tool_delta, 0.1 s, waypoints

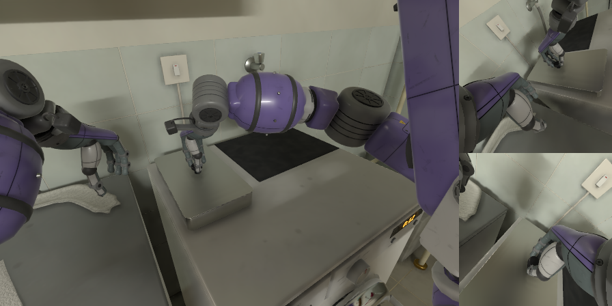R -107 307 494, -1 100 1, -48 -1 88, 21, tips 15 26 124, 22 61 126, 4 62 125, -12 55 121. L -248 249 361, 0 100 -1, -17 -1 -99, 52, tips 15 -13 125, 21 -80 126, 4 -81 126, -13 -81 121. Base. Camera 376, -3 49 87, 100 5 0

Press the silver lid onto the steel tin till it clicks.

R500500503500501500499t500500500i500501500m500501500r500501500 L501500499500500501501t500500500i500500500m500500500r500500500 B500500500
